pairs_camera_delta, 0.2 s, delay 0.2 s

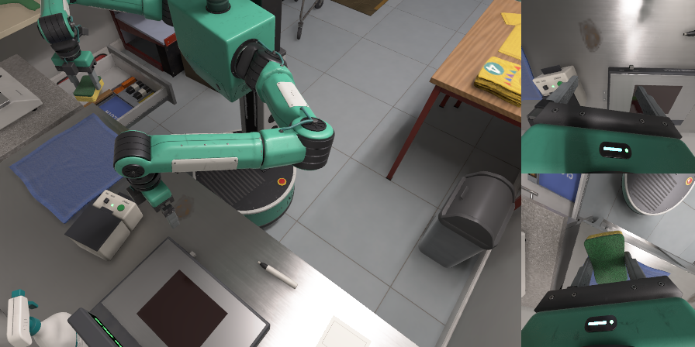R -577 -295 1146, 1 56 83, 100 5 -4, 58. L -244 80 836, 1 56 83, 67 61 -42, 110. Base. Camera 1229, -1 -56 -83

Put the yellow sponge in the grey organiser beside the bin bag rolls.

R: position x=-25 y=-46 z=+38 rotation rx=+0.2 ry=+3.2 rz=+4.7 grip=-1 | L: position x=+0 y=+0 z=+0
